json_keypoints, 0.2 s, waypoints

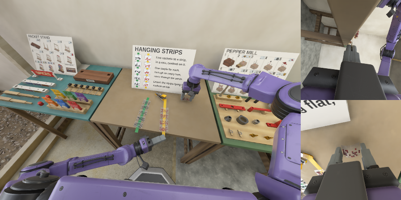R 589 -208 794, 0 0 -100, -11 -99 0, 49. L 323 -49 762, 44 -90 0, 1 0 100, 2. Base. Camera 127 5 1307, 64 4 -76, 7 -100 0
{"right": {"points": [589.2, -208.2, 914.0, 593.2, -173.6, 794.2, 585.7, -242.0, 793.9]}, "left": {"points": [269.5, 58.8, 761.6, 322.8, -48.7, 772.6, 322.7, -48.8, 751.1]}, "base": [0.0, 0.0, 0.000]}

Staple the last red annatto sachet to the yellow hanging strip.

{"right": {"points": [566.4, -169.6, 914.0, 570.5, -135.1, 794.2, 563.1, -203.5, 793.9]}, "left": {"points": [269.4, 59.0, 762.2, 322.7, -48.5, 771.9, 322.8, -48.5, 751.9]}, "base": [0.0, 0.1, -0.001]}
